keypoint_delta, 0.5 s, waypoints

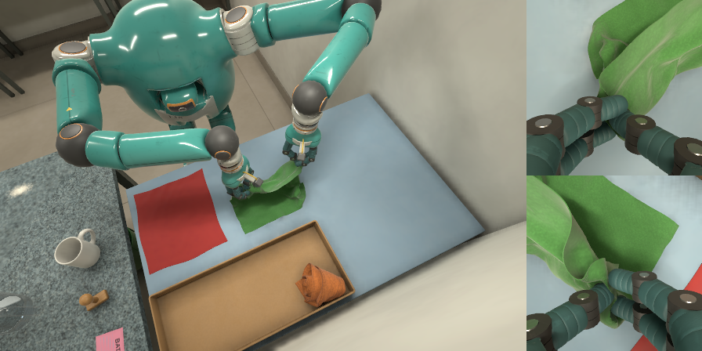R -92 705 310, 9 100 -3, -52 2 -86, 0, tips 0 -9 146, 12 4 147, -12 4 147. L 67 672 384, -3 100 -7, -98 -2 19, 0, tips 0 5 144, 12 2 144, -12 -5 147. Base. Camera 833, -5 89 45, 100 5 0

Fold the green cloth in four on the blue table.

R490530521497500518492502510t500517491i500486493m500486493 L489530523496500510496501510t500485492i500508496m500514493 B500500500
